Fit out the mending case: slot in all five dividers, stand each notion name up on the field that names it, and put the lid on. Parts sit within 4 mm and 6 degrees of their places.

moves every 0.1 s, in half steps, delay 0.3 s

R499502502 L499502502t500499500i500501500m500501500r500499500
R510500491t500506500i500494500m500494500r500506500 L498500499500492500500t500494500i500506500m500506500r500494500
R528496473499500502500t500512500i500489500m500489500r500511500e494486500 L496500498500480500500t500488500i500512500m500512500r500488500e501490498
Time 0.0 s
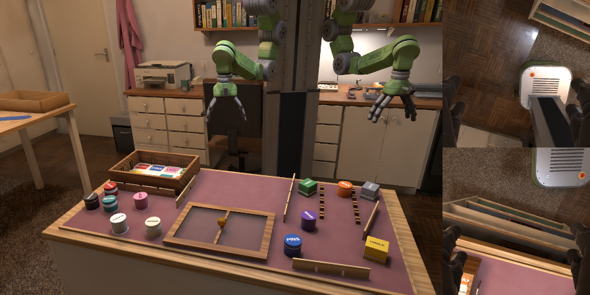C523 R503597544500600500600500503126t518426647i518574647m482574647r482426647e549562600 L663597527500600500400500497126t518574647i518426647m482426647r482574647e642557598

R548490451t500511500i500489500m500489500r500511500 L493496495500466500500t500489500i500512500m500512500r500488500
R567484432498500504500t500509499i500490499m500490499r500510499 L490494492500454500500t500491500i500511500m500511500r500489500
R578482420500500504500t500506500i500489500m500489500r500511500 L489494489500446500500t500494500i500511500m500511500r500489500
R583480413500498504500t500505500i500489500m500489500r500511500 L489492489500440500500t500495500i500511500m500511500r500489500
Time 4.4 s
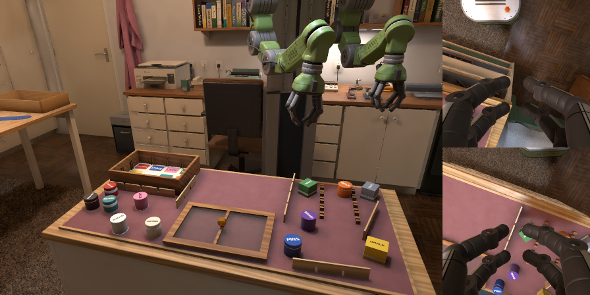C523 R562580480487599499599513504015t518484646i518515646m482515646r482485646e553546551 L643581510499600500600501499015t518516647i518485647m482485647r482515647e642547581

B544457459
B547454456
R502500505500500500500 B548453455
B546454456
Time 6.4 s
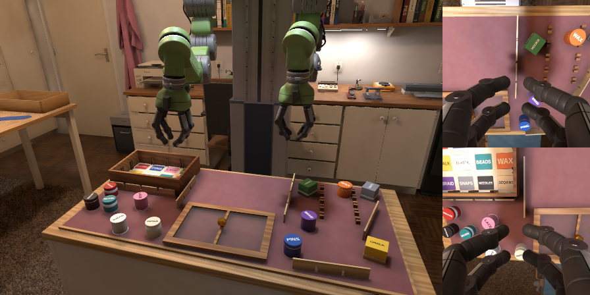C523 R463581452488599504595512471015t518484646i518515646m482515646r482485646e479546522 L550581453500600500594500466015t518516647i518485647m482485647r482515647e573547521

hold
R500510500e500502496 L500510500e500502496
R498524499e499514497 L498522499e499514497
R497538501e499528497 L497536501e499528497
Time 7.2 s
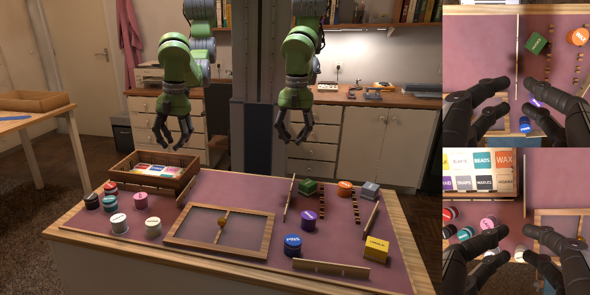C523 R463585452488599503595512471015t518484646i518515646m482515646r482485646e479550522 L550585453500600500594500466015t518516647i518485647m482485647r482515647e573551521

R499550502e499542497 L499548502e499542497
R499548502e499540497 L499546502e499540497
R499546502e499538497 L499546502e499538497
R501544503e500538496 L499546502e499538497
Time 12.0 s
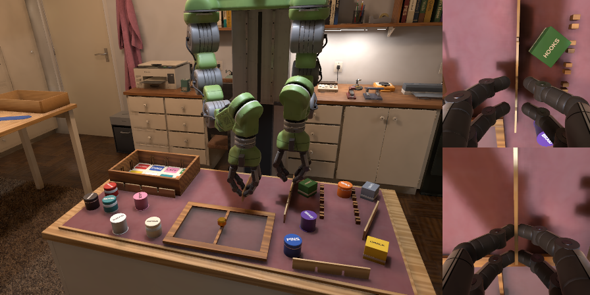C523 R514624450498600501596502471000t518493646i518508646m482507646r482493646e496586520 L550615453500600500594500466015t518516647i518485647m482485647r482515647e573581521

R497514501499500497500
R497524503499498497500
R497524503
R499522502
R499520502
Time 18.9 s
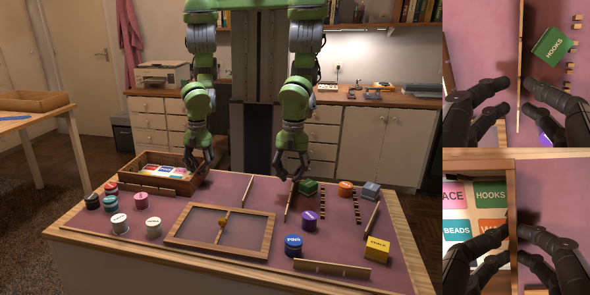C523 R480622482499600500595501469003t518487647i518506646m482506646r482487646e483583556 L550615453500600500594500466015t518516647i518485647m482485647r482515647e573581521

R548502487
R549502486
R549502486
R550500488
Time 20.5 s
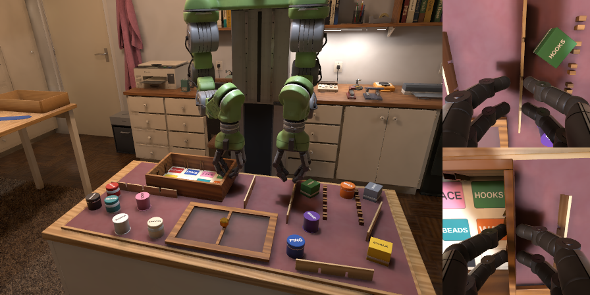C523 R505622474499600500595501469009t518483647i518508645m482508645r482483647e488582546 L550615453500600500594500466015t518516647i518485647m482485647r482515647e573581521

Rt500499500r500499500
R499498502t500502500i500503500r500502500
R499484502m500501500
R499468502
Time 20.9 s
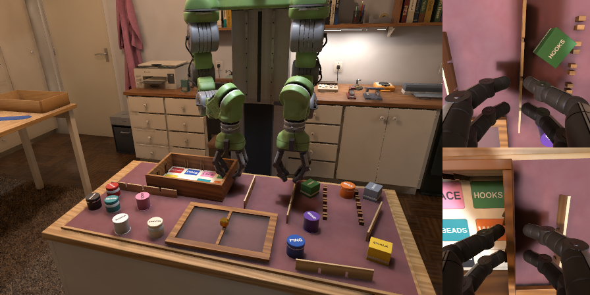C523 R505622474500600500595500469022t518479646i518517646m482517646r482479647e488583546 L550615453500600500594500466015t518516647i518485647m482485647r482515647e573581521

R501464503
R501470503
R499484502m500501500
hold
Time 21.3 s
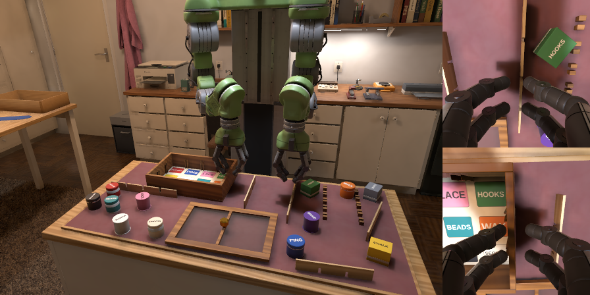C523 R505617474500600500595500469022t518481646i518519646m482518646r482481647e488580546 L550615453500600500594500466015t518516647i518485647m482485647r482515647e573581521

hold
hold
R481502503500488500500t500501500i500499500m500499500r500501500e493480506 L501524503
R458502502500476500500t500504499i500494498m500494498r500506498e489474511 L504544506e503518510
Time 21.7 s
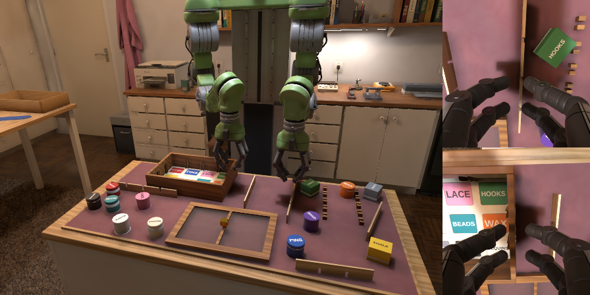C523 R505614474500600500595500469022t518481646i518519646m482519646r482481647e488577545 L550615453500600500594500466015t518516647i518485647m482485647r482515647e573581521

R433502501500462500500t500501500i500498500m500499500r500502500e485482511 L504554506e505520513
R416502500500452500500t500502499i500497499m500497499r500503499e482490508 L502554505e505518513
R405502500500446500500t500507498i500491497m500491497r500510497e481494503 L501548503e503516510
R400502500500442500500t500499500i500500501m500501500r500500501e480492501 L501538503t500497500i500503500m500503500r500497500
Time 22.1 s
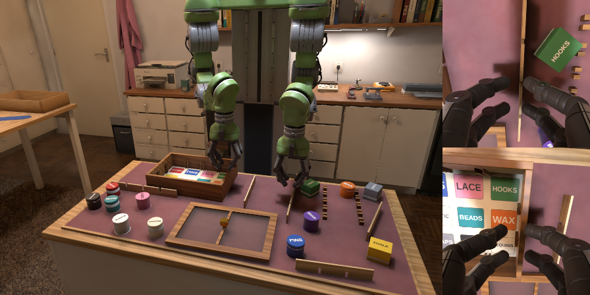C523 R499614474500600500598500481017t518483646i518516646m482516645r482484646e487575547 L551620453500600500594500466015t518516647i518485647m482485647r482515647e573584522

R398502501499440502500t500504499i500494498m500494498r500506498e480494496 L499524502t500495500i500505500m500506500r500494500
R398502501499440502500t500497502i500504502m500504503r500495502e480496492 L499512502t500495500i500505500e500502500
R399500500499442502500t500503500i500496499m500496500r500505499e478490485 Lt500495500i500505500m500506500r500494500
R399500500499442502500t500498501i500504502m500504502r500495502e475488481 Lt500495500i500505500m500506500r500494500
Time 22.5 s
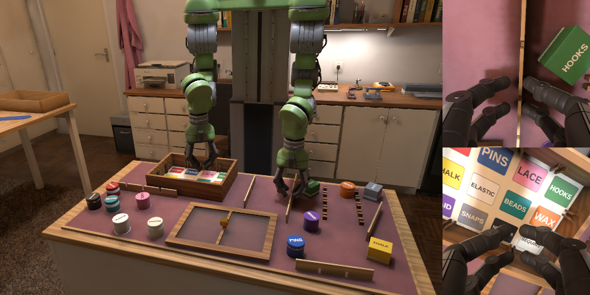C523 R479614474501600500598499521011t518486645i518512645m482513644r482488645e483574548 L551630454500600501594500466012t518514647i518486647m482486647r482514647e574588524

R396502501499440502500e472488480 Lt500495500i500505500m500501500r500499500
R396502501499440502500e470486477 Lt500497498i500505497m500506497r500494497
R399502500499440502500 Lt500492496i500513494m500515493r500486493
R399502500499440502500 Lt500487493i500520489m500522489r500479489
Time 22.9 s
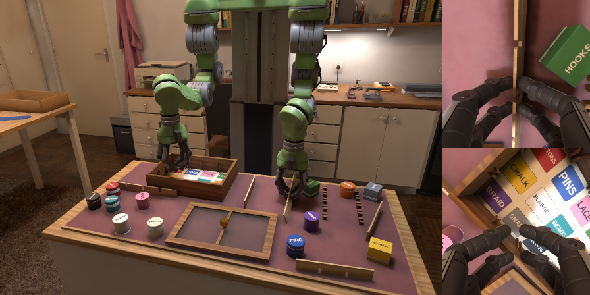C523 R457614474501600500580499560010t518486646i518512646m482513646r482488646e478573546 L551630454500600500594500466003t518509647i518490647m482491648r482509648e574588524

R405502500499446502500 L501496503t500486492i500520489m500521488r500478488
R413506501499454502500 L501486503i500519490m500520489
R433512501499470502500 L499464502t500486493
R454516501499486502500 L492442503500506500500i500518491
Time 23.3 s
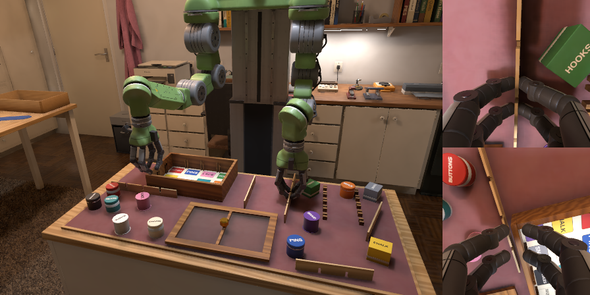C523 R435614473501600500547499588014t518485646i518515646m482516646r482484647e471570541 L551630454500600500594500466000t518508646i518493646m482493646r482508647e574588524

R478512502 L468426511500520500500
L442424520500534500500
L417446529500548500500
R502500501 L400476533500558500500
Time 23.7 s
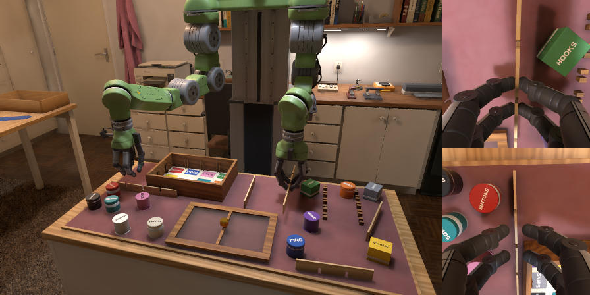C523 R422617473501600501530499595014t518485646i518515646m482516646r482484647e464568537 L549621454500600500593500463000t518508646i518493646m482494646r482508647e574584524

L393494534502562501500
L391502533502562501500
L391502535501562503500
L392502536499562502500
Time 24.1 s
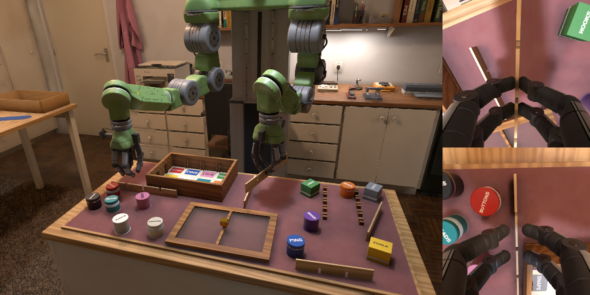C523 R422617473500600500530500595014t518485646i518515646m482516646r482484647e464568536 L531611460501600500574499432000t518508646i518493646m482494646r482508647e570575522

L392502536499564502500e449484483
Re499496497 L393504534501564503500e444476484
L391502533501562503500e438478483
R502502501 L391502533499562502500e433482483
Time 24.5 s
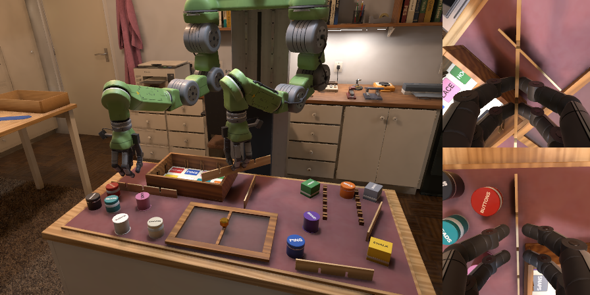C523 R422617473500600500530500595014t518485646i518515646m482516646r482484647e464568536 L508611467501600500536500407000t518508646i518493646m482494646r482508647e561573519

L398502532498558504500e434482486
L408502529500552504500e439478490
L428508522501536503500
L450514516501520503500
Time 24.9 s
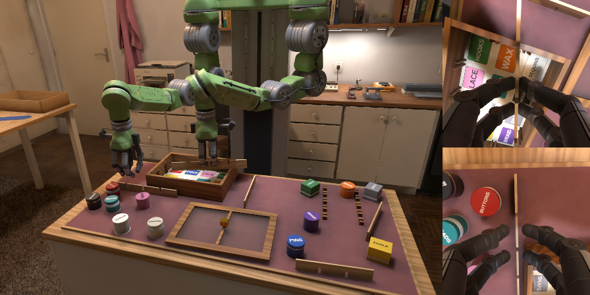C523 R422617473500600500531500595014t518485646i518515646m482516646r482484647e464569536 L485611474502600500491500400000t518508646i518493646m482494646r482508647e548569515

L475512507498508504500
L495506502498502504500
hold
hold
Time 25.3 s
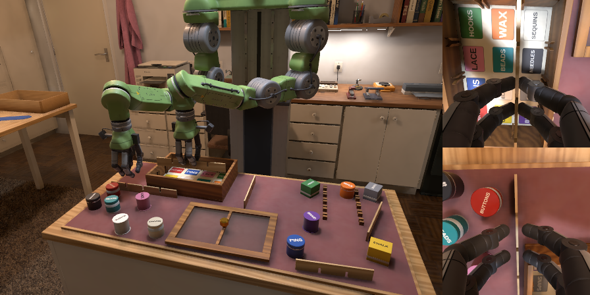C523 R421617473500600500530500595014t518485646i518515646m482516646r482484647e464569537 L470612479501600501468501405000t518508646i518493646m482494646r482508647e537566514

hold
hold
hold
L503500499
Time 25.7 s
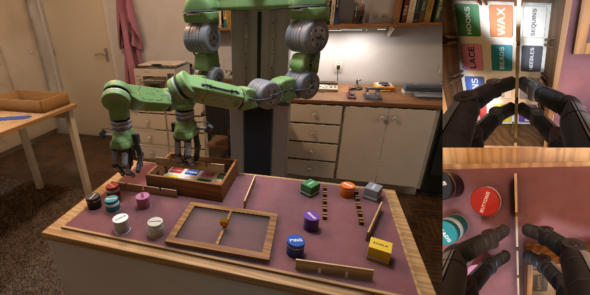C523 R422617473500600500530500595014t518485646i518515646m482516646r482484647e464569537 L470613478500600500468500405000t518508646i518493646m482494646r482508647e537567514

hold
Li500517491m500519490r500477488
hold
hold
R506520500499500502500 L498502504
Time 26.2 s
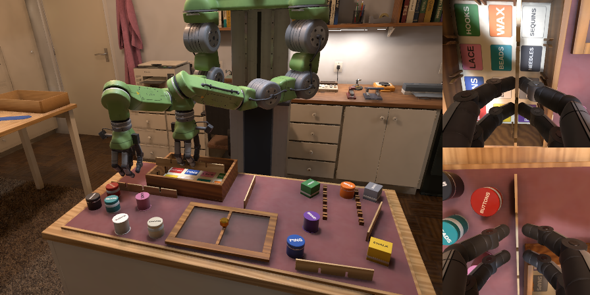C523 R422617473500600500531500595014t518485646i518515646m482516646r482484647e464569536 L470612478500600500468500405000t518508646i518493646m482494646r482508647e537567514

R511538500 L498504506501502503500
R511546500 L500506504502502505500
R509544499 L506510500503500508500
R508540501 L512512498
R506532500t500502500i500497500m500498500r500503500 L512514498
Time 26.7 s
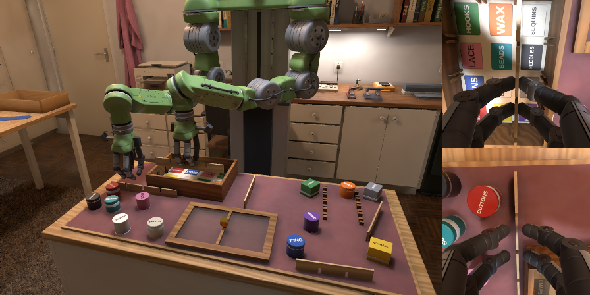C523 R422621473500600500530500595014t518485646i518515646m482516646r482484647e465571537 L470613479499600500468500405000t518508646i518493646m482493646r482508646e537567514

R502520501t500504500i500495500m500495500r500505500 L507518499
R502510501r500505500 L502526501499500497500
Rt500504501i500495500m500495500r500505500 L498534504499500493500
R502502501t500504501i500495500m500495500r500505500 L497540503497500492500
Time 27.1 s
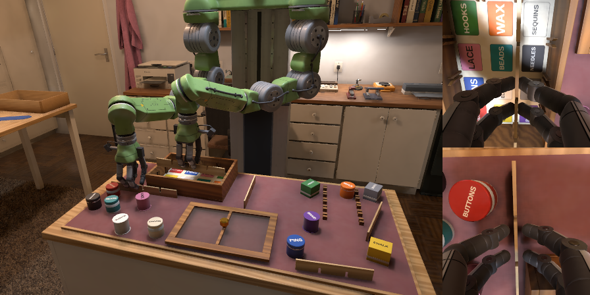C523 R423629473500600500531500595013t518485646i518515647m482515646r482485647e465575538 L471615478496600502468501405000t518508646i518493646m482493646r482508646e539570514

R502502501t500504500i500495500m500495500r500506500 L497542501498500495500
Rt500506500i500499500m500495500r500506500 L499540502
Rt500504498i500495497m500496498r500505497 L504532502
Rt500509495i500486493m500487493r500513493 L504522502
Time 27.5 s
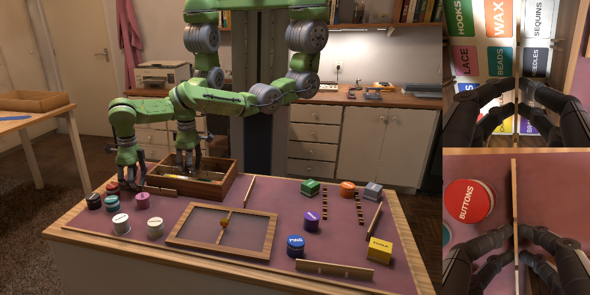C523 R423630473500600500530500595003t518490647i518509647m482510647r482490647e465576538 L471622478500600501468501405000t518508646i518493646m482493646r482508646e538572514

Rt500513492i500478488m500479488r500520488
Rt500514492i500477488m500479488r500521488 L502504501
Rt500514493i500478489m500480489
Rr500520489
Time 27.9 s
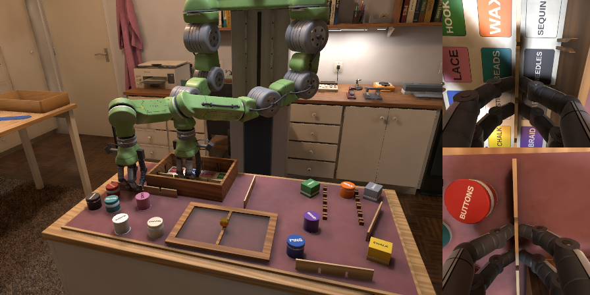C523 R423630473500600500530500595000t519493647i518508646m482508647r482493647e465576538 L470628479501600501468501405000t518508646i518493646m482493646r482508646e538575514

Ri500479489
L502502501498500499500
hold
R504498502
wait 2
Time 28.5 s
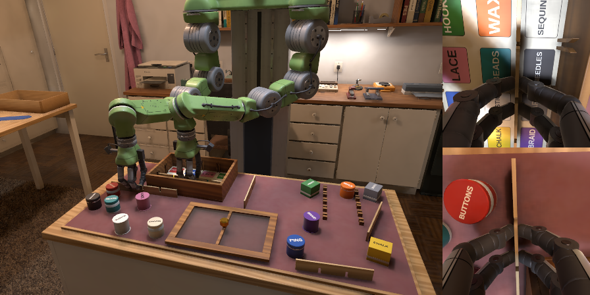C523 R423630473500600500531500595000t518493646i518507646m482507646r482493646e465576538 L470628478501600500468501405000t518508646i518493646m482493646r482508646e538575514

hold
Lt500493497i500509497m500510496r500488495
Lt500501500i500501500m500501500r500499500
Li500499500m500499500r500501500
Lt500501500i500499500m500499500r500501500
Lt500501499i500498499m500498499r500502499
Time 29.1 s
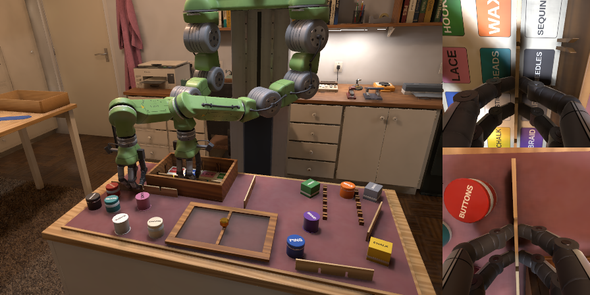C523 R424630473500600500531500595000t518493646i518507646m482507646r482493646e466576538 L470628478501600500468500405000t518508646i518493646m482493646r482508647e538575514

Lt500502499i500497499m500498499r500502499
Lt500504500i500496500m500496500r500504500
Lt500503500m500496500r500504500
Lt500502501
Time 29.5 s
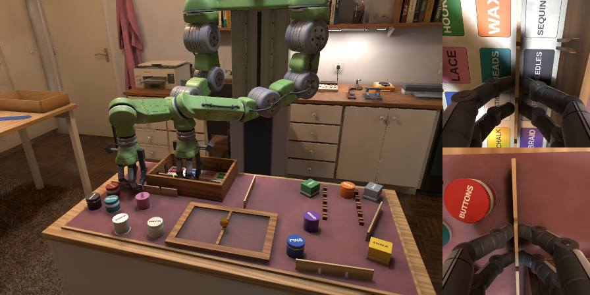C523 R424630473500600500531500595000t518493646i518507646m482507646r482493646e466576538 L470629478501600500468500405004t518510646i518491646m482491646r482510647e538575514

Li500498501m500498501
R502498501 L501498503
R502490501 L501490503
R502476501 L504474500i500499500
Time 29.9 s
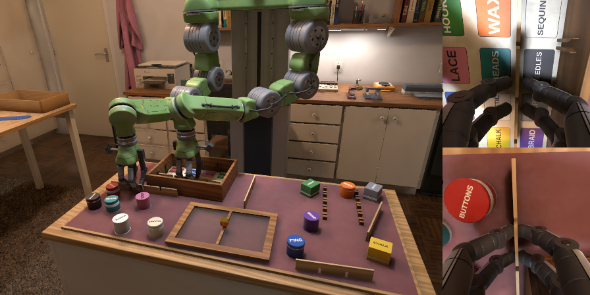C523 R424630473500600500531500595000t518493646i518507646m482507646r482493646e466576538 L470629478501600500468500405011t518514646i518487646m482487646r482514646e538575514

R502458501 L509452495t500501500
R506434500 L524440478t500502500i500498500m500499500r500501500
R512412503 L549444449499498502500
R536418508 L572460426497498501500i500499500
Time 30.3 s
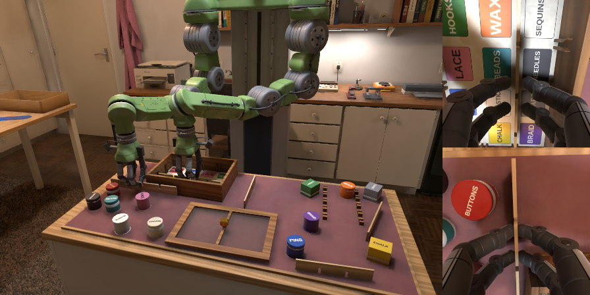C523 R423626473500600500530500595000t518493646i518507646m482507646r482493646e465575538 L471624478501600500468500405012t518514647i518486647m482486647r482514646e538574514

R574448515e529494518 L585482414e519486486
R602478526e542518535 L589498409496498498500e535488473
R611496539 L591502405496496500500
R607500550501502498500 L589500405
